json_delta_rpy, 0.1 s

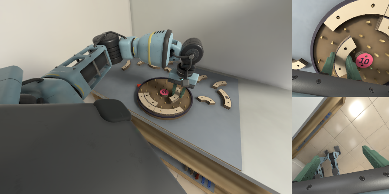R 376 -328 181, 0 0 -100, -17 -99 0, 110. L 540 236 62, 0 -1 -100, -40 92 -1, 28. Base. Head 52 47. Camera 204 63 407, 42 54 -73, 79 -62 0

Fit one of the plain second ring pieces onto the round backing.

{"left": {"position": {"x": 0.0, "y": 0.1, "z": -4.1}, "grip": 0.23}}
